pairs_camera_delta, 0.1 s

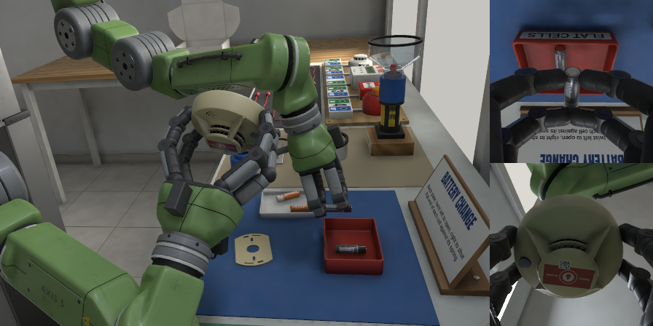R -21 -44 525, 28 -86 43, -91 -9 42, 84, tips 20 -52 146, 18 48 147, -18 48 147, -18 -53 146. L 147 71 708, 38 85 36, 16 -44 88, 8, tips 18 13 131, 18 -12 131, -18 -6 130, -18 5 129. Base. Camera 465, -9 -90 -43

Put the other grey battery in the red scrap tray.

R: position x=+0 y=+0 z=+0 grip=-15 thumb thumb_x=-1 thumb_y=+37 thumb_z=-5 index index_x=+0 index_y=-49 index_z=-14 middle middle_x=+0 middle_y=-50 middle_z=-14 ring ring_x=+0 ring_y=+58 ring_z=-14 | L: position x=+17 y=+18 z=+6 rotation rx=-0.3 ry=+0.9 rz=+0.4 grip=-8 thumb thumb_x=+0 thumb_y=-8 thumb_z=-5 index index_x=+0 index_y=+12 index_z=-7 middle middle_x=+0 middle_y=+9 middle_z=-5 ring ring_x=+0 ring_y=-9 ring_z=-5 | base forward=+0 left=+0 turn_left=+0.0
